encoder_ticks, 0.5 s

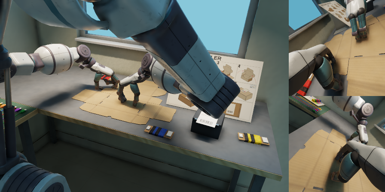R joints 46 31 -58 84 72 -57 -43, 631 -34 23, 0 0 -100, 22 98 0, 50, tips 22 21 153, 30 91 154, 6 92 154. L joints 41 23 -32 65 70 -58 -56, 757 148 3, 6 -10 -99, -49 86 -11, 28, tips 23 -24 134, 25 -91 135, 8 -54 93. Torso joints 567. Base. Camera -349 -413 575, 86 26 -44, 31 -95 5
2573,2396,1389,3007,2870,1398,1563,50,22,21,153,30,91,154,6,92,154,2517,2310,1680,2782,2840,1390,1415,28,23,-24,134,25,-91,135,8,-54,93,567,0,0,2048

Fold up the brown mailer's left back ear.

2567,2394,1390,2996,2872,1410,1545,35,22,27,153,30,90,154,6,91,154,2522,2304,1677,2786,2832,1392,1426,25,28,-27,132,24,-90,135,8,-54,93,565,0,0,2048
